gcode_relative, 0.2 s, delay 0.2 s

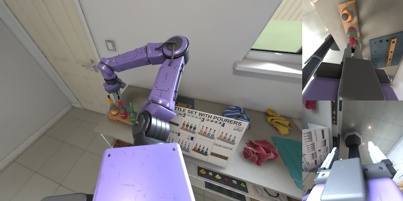R 483 -73 433, 0 0 -100, 0 -100 0, 94. L -115 567 251, 2 0 -100, 76 65 2, 13. Base. Head 85 46. Camera 57 81 702, 6 69 -72, 100 -9 0

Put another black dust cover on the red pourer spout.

T2 G91 G1 X-0.6 Y0.0 Z-2.6 A0.0 B0.0 C0.0 S0.0
